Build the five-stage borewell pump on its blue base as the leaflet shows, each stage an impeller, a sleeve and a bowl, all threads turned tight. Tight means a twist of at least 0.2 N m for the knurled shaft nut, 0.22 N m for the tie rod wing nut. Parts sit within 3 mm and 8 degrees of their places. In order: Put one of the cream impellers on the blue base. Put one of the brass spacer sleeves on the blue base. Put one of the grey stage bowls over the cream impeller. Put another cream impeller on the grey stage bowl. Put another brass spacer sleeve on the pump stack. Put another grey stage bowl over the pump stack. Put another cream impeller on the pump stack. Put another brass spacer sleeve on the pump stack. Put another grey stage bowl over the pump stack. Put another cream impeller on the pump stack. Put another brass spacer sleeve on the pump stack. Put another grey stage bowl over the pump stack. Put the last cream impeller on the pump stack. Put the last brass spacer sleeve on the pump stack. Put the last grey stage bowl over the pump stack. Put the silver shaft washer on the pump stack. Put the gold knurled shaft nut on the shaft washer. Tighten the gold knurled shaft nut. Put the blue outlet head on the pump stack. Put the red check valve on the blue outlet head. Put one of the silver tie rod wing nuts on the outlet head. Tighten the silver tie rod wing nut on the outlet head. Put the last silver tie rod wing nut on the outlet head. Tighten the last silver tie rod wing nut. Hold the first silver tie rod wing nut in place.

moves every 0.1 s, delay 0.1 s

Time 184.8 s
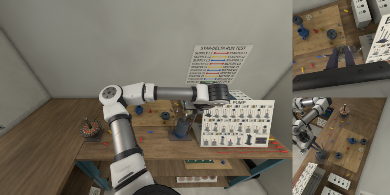C536 R554593351500582558600500500018e464555326

R500520501
R500523500
R500524500
R500528500
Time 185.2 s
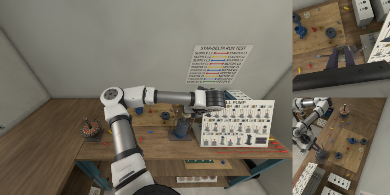C536 R554602351500582557600500501018e464560327

R500533500
R500531500
R500523499
R500513499500500500514
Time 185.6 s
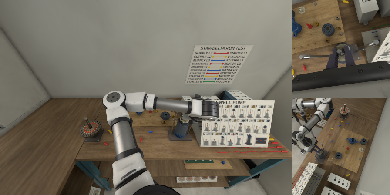C536 R554612351500582557600500501018e464564328

hold
hold
hold
hold
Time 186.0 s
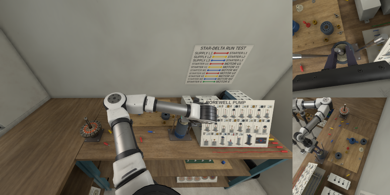C536 R554616351500582558600500501032e464565328

hold
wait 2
R500492491
R500482481
R500467474e503467494
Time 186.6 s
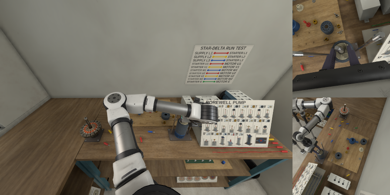C536 R554614349500582557600500501032e464565328

R500457477e502458490
R499454494500502500500e497468489
R499460515500505500500
R499475538500511500500
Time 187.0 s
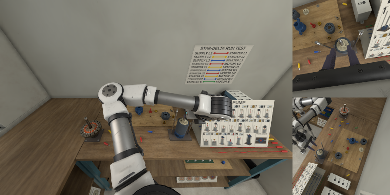C536 R554597343501582558600500499032e465553325

R500491551500519500503
R501508555500525500500
R501520554500529500500
R502531548500531500500
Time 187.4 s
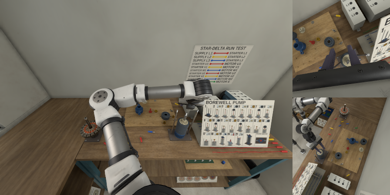C536 R555595362516582555596500472035e457557322

R502538543500531500500
R501545537500531500500
R501550532501531500500
R500553526501532500500
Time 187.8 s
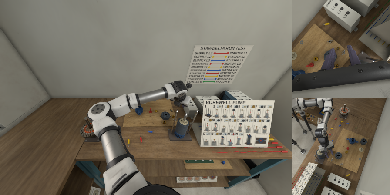C536 R555611379537582543576500435035e450573321

R500555521500531500500
R500556517500528500500
R500556513500523500500
R499548509500515500500
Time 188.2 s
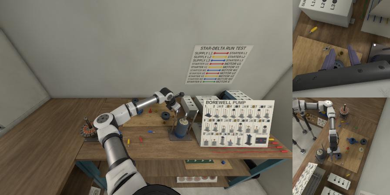C536 R556632387552582525544500410035e450589321

R498536506500508500500
R498520503
hold
hold
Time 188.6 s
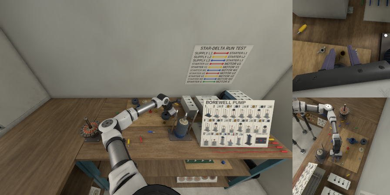C536 R555645389554582519534500406035e452598321

hold
R499506500
R498512499
R498515499
R499512499
